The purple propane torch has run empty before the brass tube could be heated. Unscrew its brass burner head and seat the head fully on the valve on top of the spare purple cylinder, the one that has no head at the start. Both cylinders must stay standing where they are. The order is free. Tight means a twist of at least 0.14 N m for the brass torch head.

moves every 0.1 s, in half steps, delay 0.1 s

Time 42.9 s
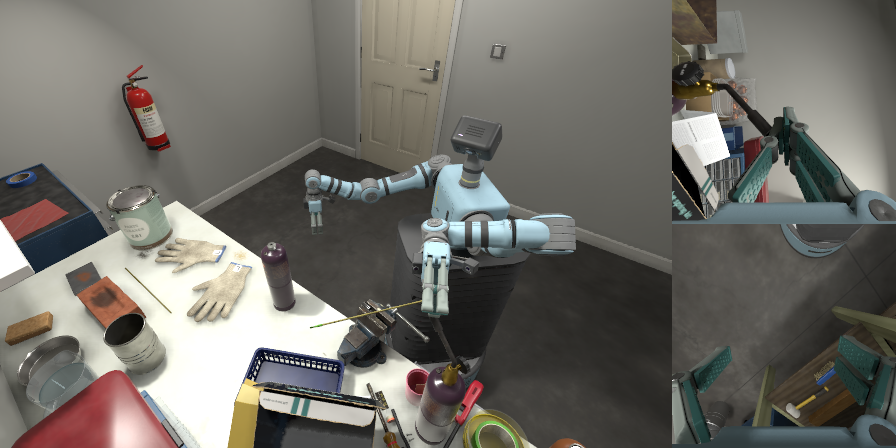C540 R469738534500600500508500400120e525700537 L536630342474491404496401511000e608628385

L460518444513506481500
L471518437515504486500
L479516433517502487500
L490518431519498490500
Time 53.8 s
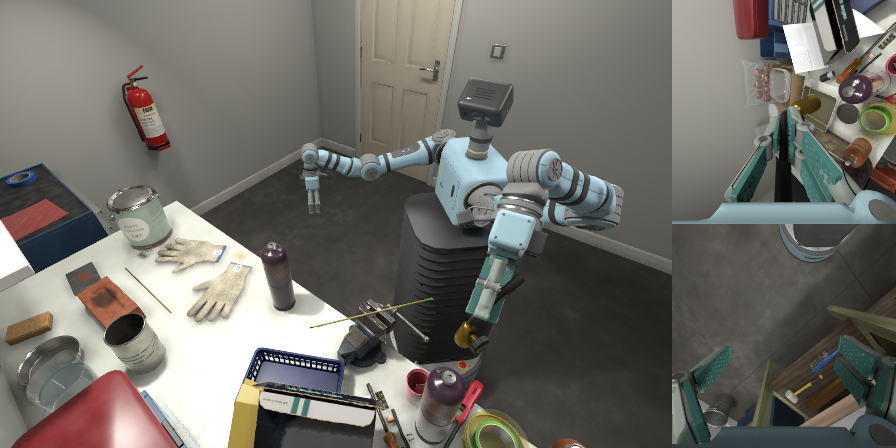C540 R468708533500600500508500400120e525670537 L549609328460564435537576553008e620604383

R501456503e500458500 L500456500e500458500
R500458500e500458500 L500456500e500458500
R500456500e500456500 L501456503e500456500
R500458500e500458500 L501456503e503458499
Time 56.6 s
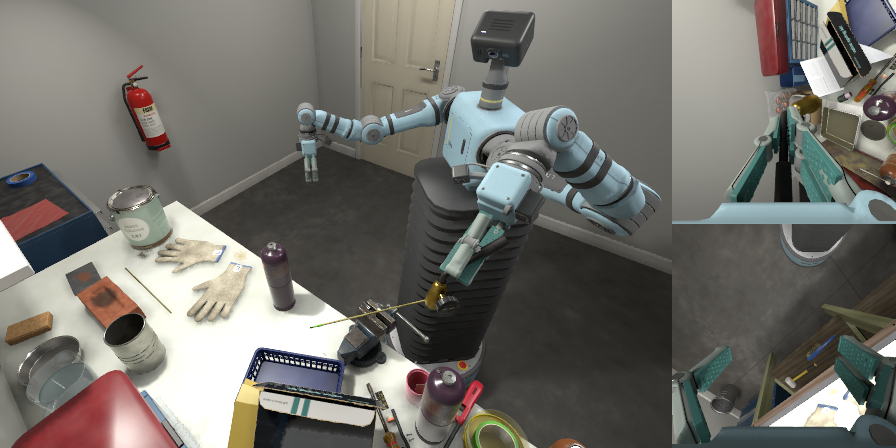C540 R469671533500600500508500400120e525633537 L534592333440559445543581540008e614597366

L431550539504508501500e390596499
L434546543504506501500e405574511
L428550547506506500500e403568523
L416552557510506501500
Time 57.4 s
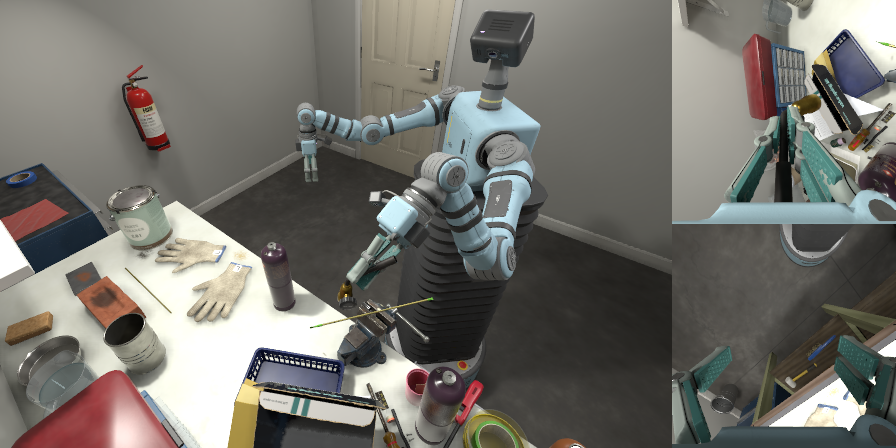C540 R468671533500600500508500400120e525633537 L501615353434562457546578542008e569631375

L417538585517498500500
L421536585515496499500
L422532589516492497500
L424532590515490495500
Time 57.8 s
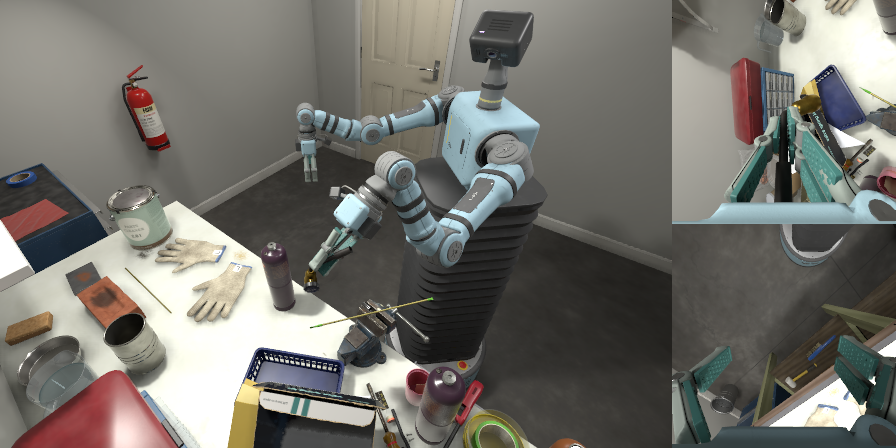C540 R468671533500600500508500400120e525633537 L483624369435567463546573551008e550637393

L426530595513486492500
L432528597509482493500
L439524601505480491500
L444522605501482492500
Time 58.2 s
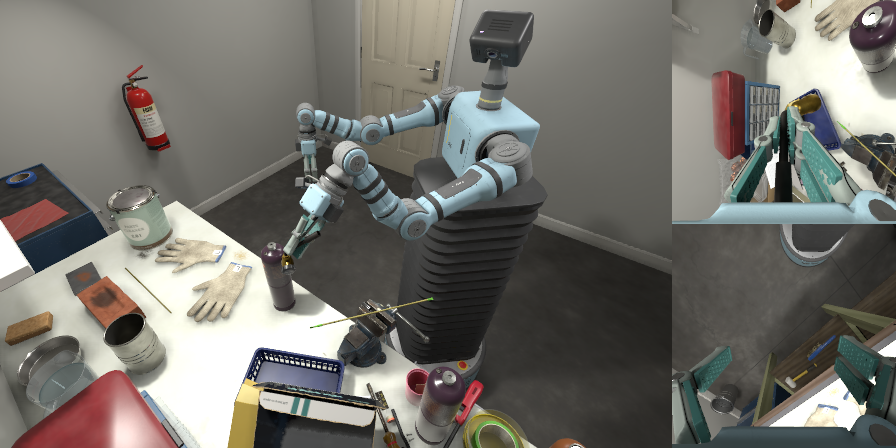C540 R468671533500600500508500400120e525633537 L467630389444574463544565562008e537635416

L449520607496484494500
L455520605491486495500
L468516586490492499500
L478512562494498500500
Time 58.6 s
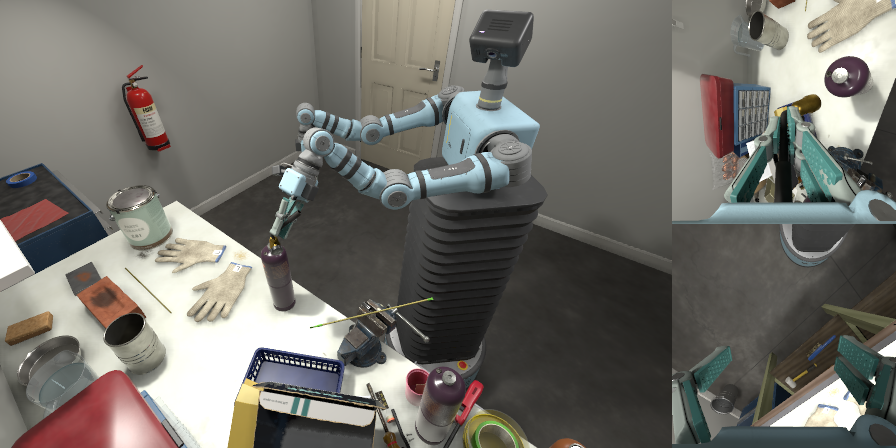C540 R468671533500600500508500400120e525633537 L456635410454576454540564566008e532626437

L489508530497500501500
hold
hold
hold
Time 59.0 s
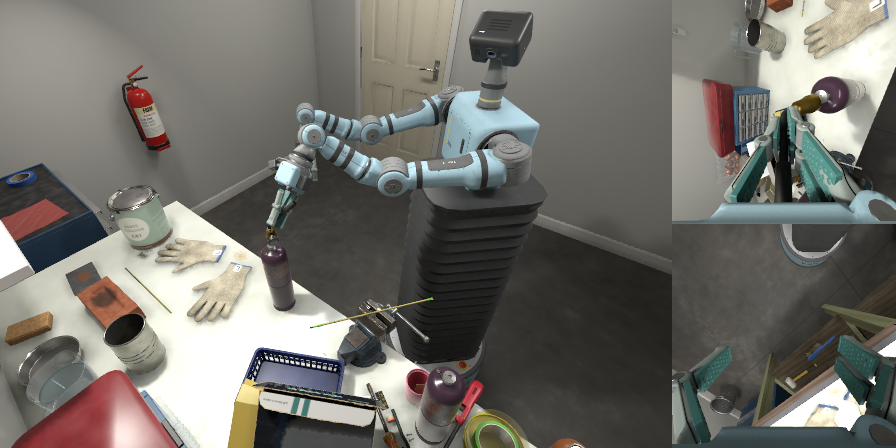C540 R468671533500600500508500400120e525633537 L453636419454574451539567564008e532624444

hold
L499500502
L499506504
L496512505498500499500
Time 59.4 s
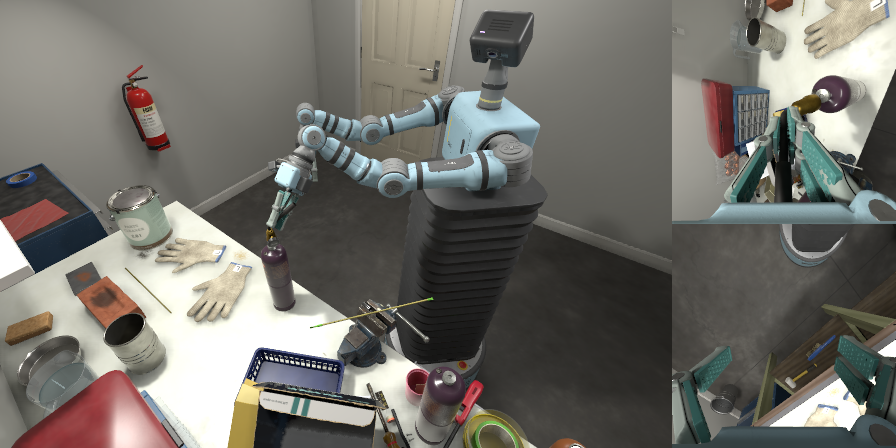C540 R468671533500600500508500400120e525633537 L453637419454574451539566564008e532624444

L494518504
L492518504498502499500
L495514502
L499510502500500500500
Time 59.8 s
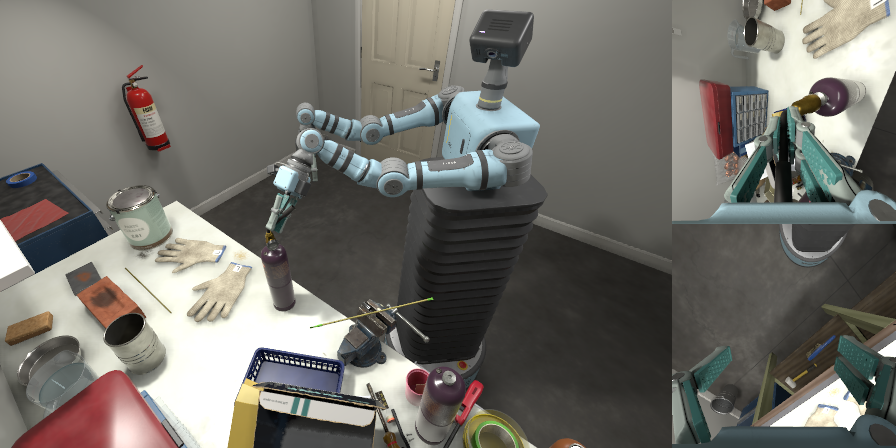C540 R468671533500600500508500400120e525633537 L452640419455574450539567563008e532624444

L502506501
L502504501
L501500503
L501500504
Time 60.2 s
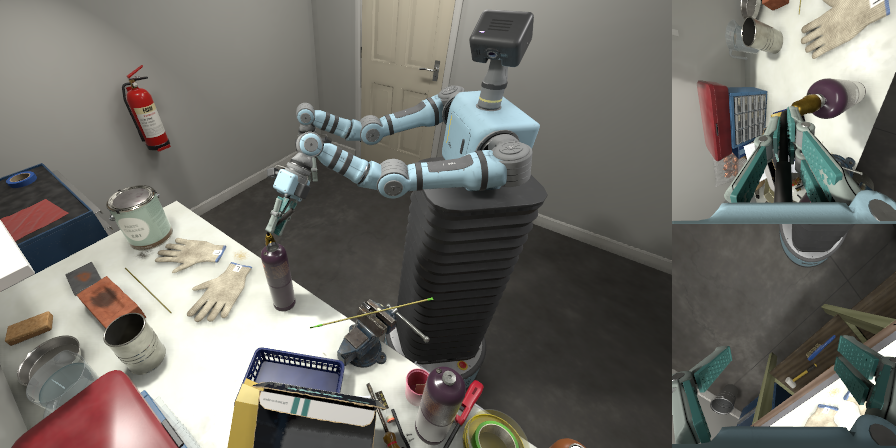C540 R468671533500600500508500400120e525633537 L451642420455574450539567563008e532625444

L500498506
L500498506498500499500
L499498510492500499500
L499498515484500497500
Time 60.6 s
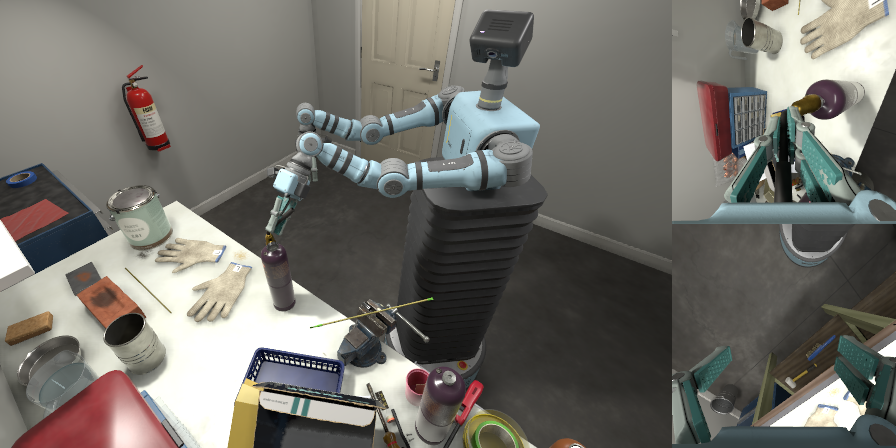C540 R468671533500600500508500400120e525633537 L451642421455574450540567563008e532625445

L499498515480500497500
L499498515478502496500
L500502513482502498500
L501504509486500497500
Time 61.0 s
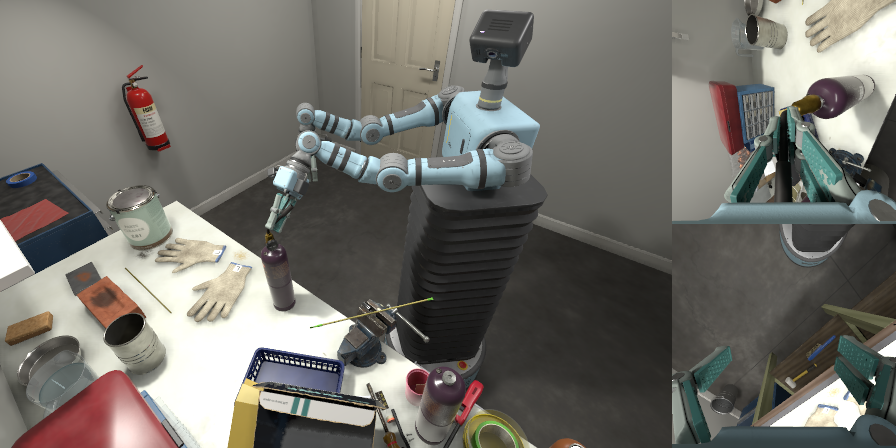C540 R468671533500600500508500400120e525633537 L451642423457567440541574553008e532623449

L501506504
L500504500498500499500
L501502498
hold
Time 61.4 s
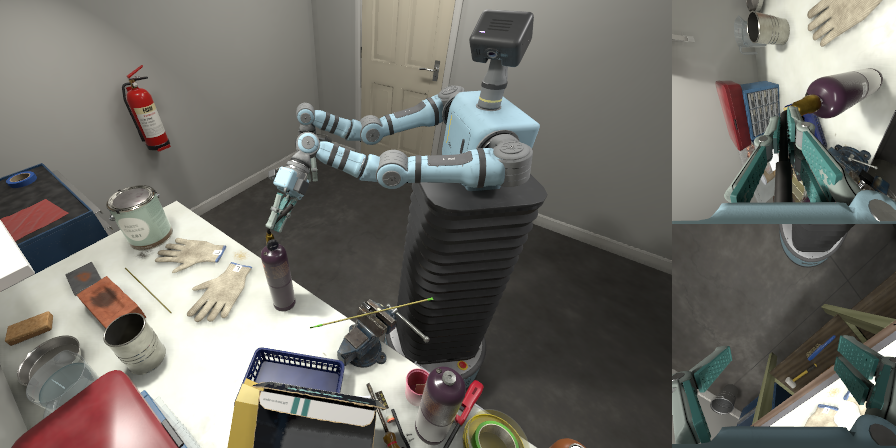C540 R468671533500600500508500400120e525633537 L450644424457564436542577548008e532622451

hold
hold
L502498501
L502500501
L502500501498504499500
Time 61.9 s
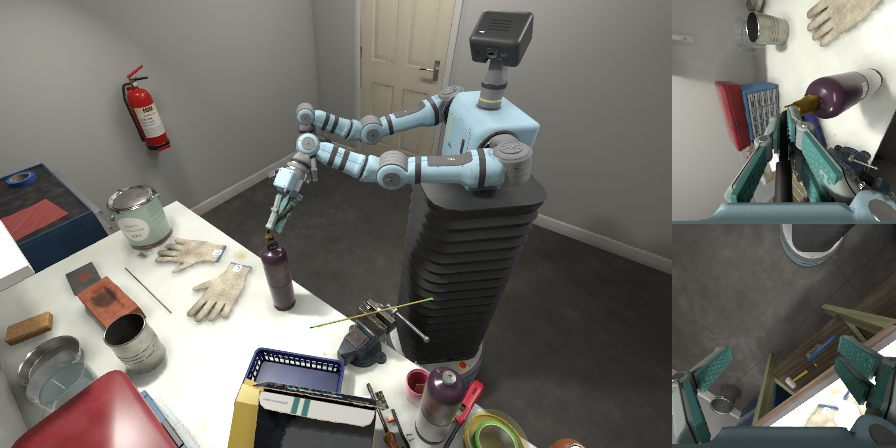C540 R468671533500600500508500400120e525633537 L450644424457564436543576548008e532623451

L501500498500510500500
L502502494500522500500
L503502492500534500500
L503502492500544500500
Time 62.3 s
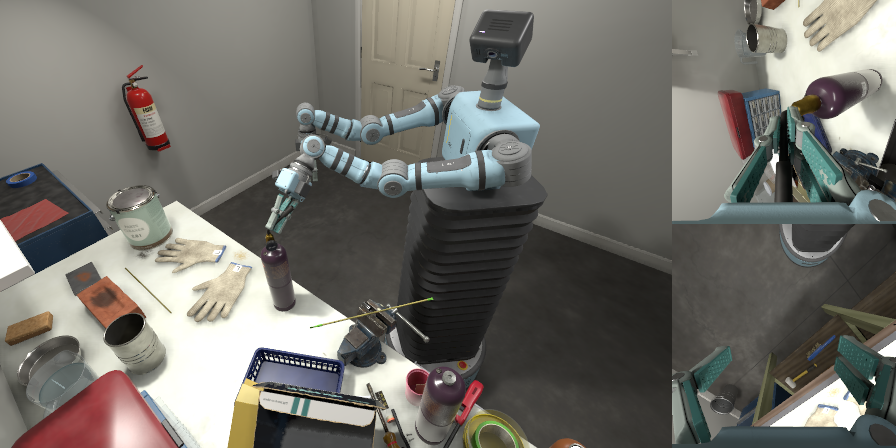C540 R468671533500600500508500400120e525633537 L451644424450564441548577543008e534629451

L501502490500550500500
L500502489498552499500
L499502491498552499500
L498502493499550497500
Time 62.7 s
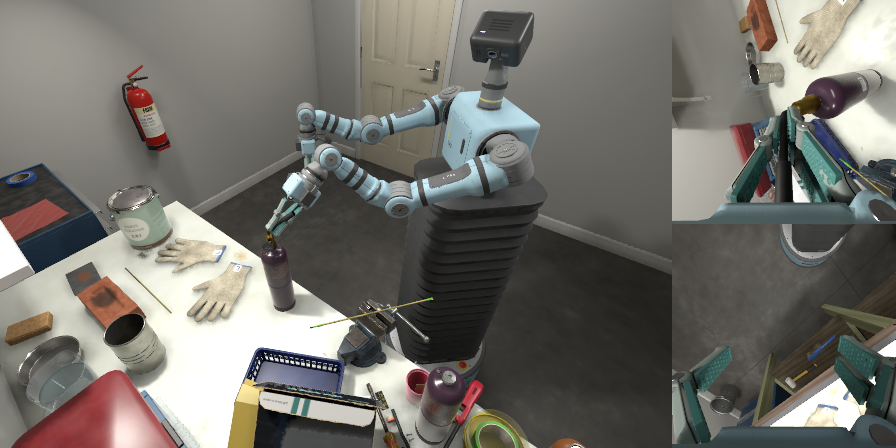C540 R469671533500600500508500400120e525633537 L451644422433564463560577524008e537643445

L496502492499552497500
L496502492500552500500
L496502492500552500500
L496502492500544500500
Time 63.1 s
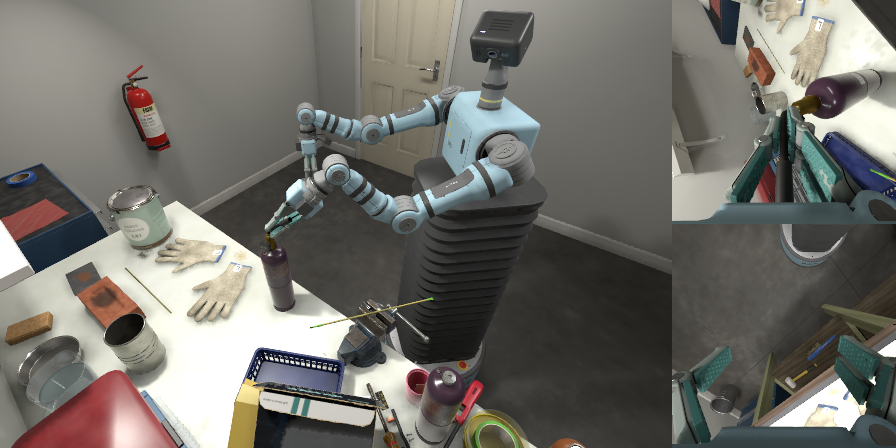C540 R469671533500600500508500400120e525633537 L451644421424564489564577500008e539647432

L498500495500532500500
L498500499500518500500
L497500501498506499530
hold
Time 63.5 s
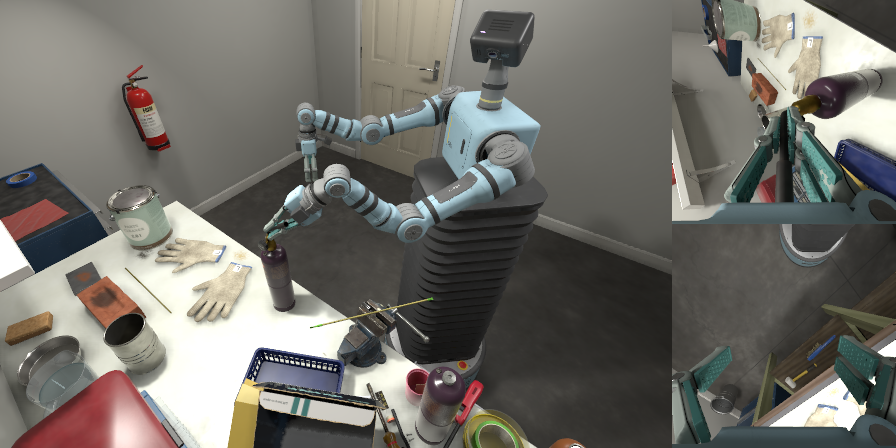C540 R468671533500600500508500400120e525633537 L450644419423564505563577487008e540646423

L501502503500500500500
hold
L501500498
hold
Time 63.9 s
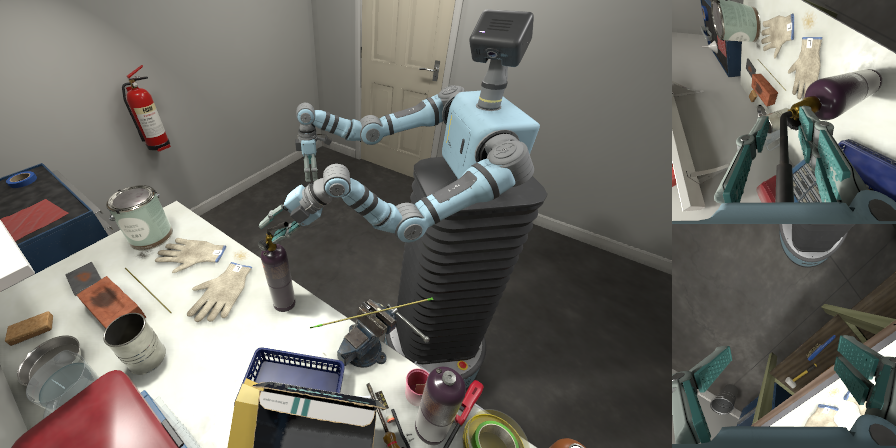C540 R468671533500600500508500400120e525633537 L450644420423564504563576487038e540646423

L501498498498502499500
L501498492486508504500
L498494482471516509500
L498490476459522515500
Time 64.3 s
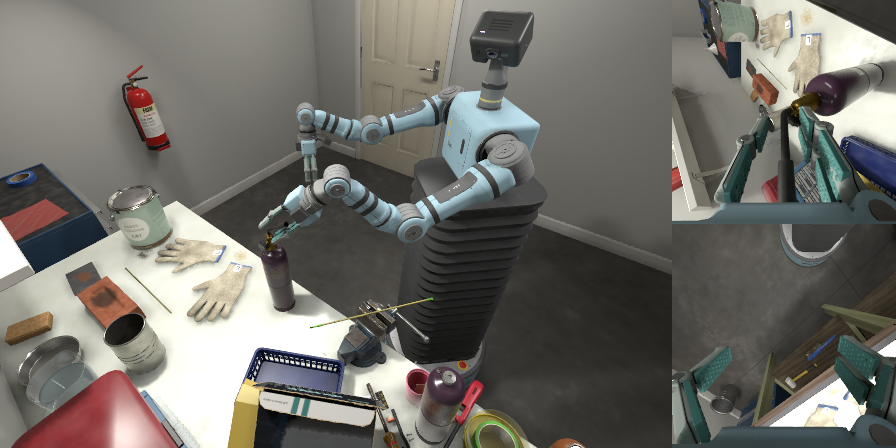C540 R468671533500600500508500400120e525633537 L450644419423563503561576480038e540646423

L498484470450526516500
L500484470445526517500
L499482474446526515494
L499480478444526514500
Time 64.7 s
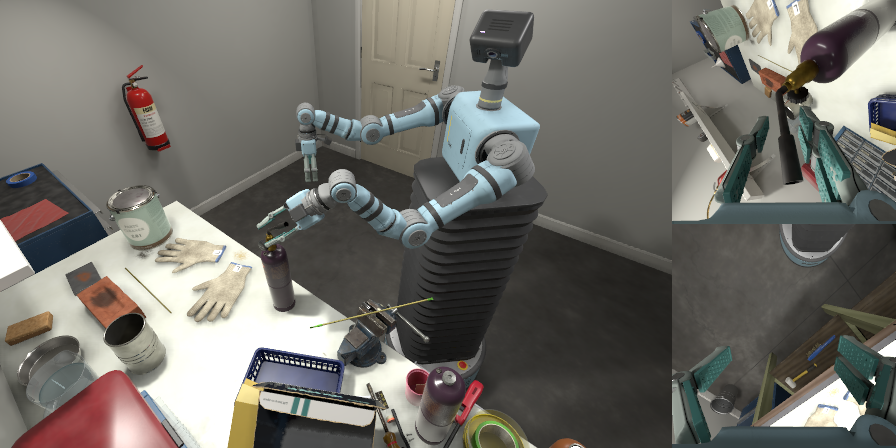C540 R468671533500600500508500400120e525633537 L450641413416554497546568443038e542649420

L500476481444524514492
L501472485443524516500
L499474491443524516494
L499472496442522515500
